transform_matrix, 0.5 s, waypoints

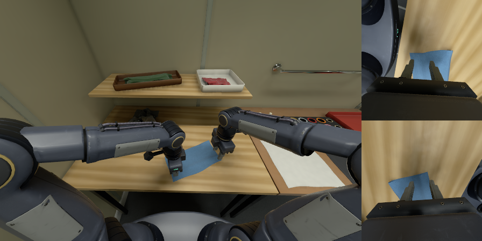R 382 -179 44, 0 1 -100, -98 -21 0, 40. L 304 26 44, 0 -1 -100, 98 21 0, 40. Base. Head 0 42. Camera 55 0 550, 74 0 -67, 0 -100 0
right matrix: 0.210 -0.978 -0.002 0.382 -0.978 -0.210 0.008 -0.179 -0.009 0.000 -1.000 0.044; gripper: 0.040
left matrix: -0.210 0.978 0.004 0.304 0.978 0.210 -0.013 0.026 -0.014 0.002 -1.000 0.044; gripper: 0.040
base: 0.000 0.000 0.000
head: -0.001 0.735

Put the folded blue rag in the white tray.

right matrix: -0.363 -0.932 0.011 0.357 -0.931 0.363 0.028 -0.153 -0.030 0.000 -1.000 0.062
left matrix: 0.364 0.931 -0.014 0.373 0.931 -0.364 -0.034 0.013 -0.037 -0.001 -0.999 0.061
head: -0.001 0.736
